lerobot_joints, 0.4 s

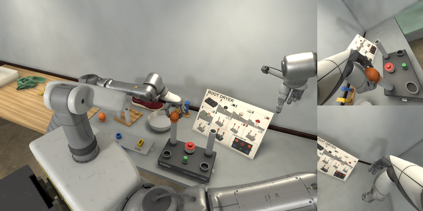R joints 94 68 -65 77 -99 79 -145, 719 -292 520, 0 0 -100, 100 -8 1, 69, tips 12 8 134, 26 93 135, 7 94 135, -11 43 71. L joints 58 62 -54 126 64 -64 33, 599 146 290, 0 0 -100, -73 69 0, 41, tips 14 -24 134, 26 -80 135, 7 -82 135, -11 -47 60. Torso joints 766. Base. Camera -64 -377 993, 58 55 -60, 69 -73 -1
{"right_j1.pos": 94.0, "right_j2.pos": 68.3, "right_j3.pos": -64.7, "right_j4.pos": 76.9, "right_j5.pos": -99.5, "right_j6.pos": 79.2, "right_j7.pos": -145.2, "right_grip.pos": 67, "right_thumb_x.pos": 11.6, "right_thumb_y.pos": 7.8, "right_thumb_z.pos": 134.0, "right_index_x.pos": 26.1, "right_index_y.pos": 93.4, "right_index_z.pos": 135.4, "right_middle_x.pos": 6.7, "right_middle_y.pos": 93.6, "right_middle_z.pos": 135.3, "right_ring_x.pos": -10.8, "right_ring_y.pos": 43.5, "right_ring_z.pos": 71.4, "left_j1.pos": 57.6, "left_j2.pos": 61.9, "left_j3.pos": -54.1, "left_j4.pos": 125.9, "left_j5.pos": 63.5, "left_j6.pos": -63.7, "left_j7.pos": 33.0, "left_grip.pos": 40, "left_thumb_x.pos": 14.2, "left_thumb_y.pos": -23.7, "left_thumb_z.pos": 133.7, "left_index_x.pos": 26.4, "left_index_y.pos": -80.5, "left_index_z.pos": 135.2, "left_middle_x.pos": 6.6, "left_middle_y.pos": -81.8, "left_middle_z.pos": 134.8, "left_ring_x.pos": -10.8, "left_ring_y.pos": -47.0, "left_ring_z.pos": 60.3, "t1.pos": 766.0, "forward.pos": 0.0, "left.pos": 0.0, "turn_left.pos": 0.0}

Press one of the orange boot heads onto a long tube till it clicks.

{"right_j1.pos": 94.0, "right_j2.pos": 67.9, "right_j3.pos": -64.8, "right_j4.pos": 76.0, "right_j5.pos": -99.5, "right_j6.pos": 79.2, "right_j7.pos": -145.6, "right_grip.pos": 67, "right_thumb_x.pos": 11.9, "right_thumb_y.pos": 7.8, "right_thumb_z.pos": 134.0, "right_index_x.pos": 26.0, "right_index_y.pos": 93.5, "right_index_z.pos": 135.4, "right_middle_x.pos": 6.6, "right_middle_y.pos": 93.3, "right_middle_z.pos": 135.3, "right_ring_x.pos": -10.8, "right_ring_y.pos": 43.3, "right_ring_z.pos": 71.2, "left_j1.pos": 56.5, "left_j2.pos": 61.3, "left_j3.pos": -54.9, "left_j4.pos": 125.1, "left_j5.pos": 62.5, "left_j6.pos": -63.1, "left_j7.pos": 32.6, "left_grip.pos": 26, "left_thumb_x.pos": 19.2, "left_thumb_y.pos": -64.7, "left_thumb_z.pos": 117.7, "left_index_x.pos": 23.6, "left_index_y.pos": -58.3, "left_index_z.pos": 129.5, "left_middle_x.pos": 5.7, "left_middle_y.pos": -60.5, "left_middle_z.pos": 128.1, "left_ring_x.pos": -10.8, "left_ring_y.pos": -47.1, "left_ring_z.pos": 60.3, "t1.pos": 764.7, "forward.pos": 0.0, "left.pos": 0.0, "turn_left.pos": 0.0}
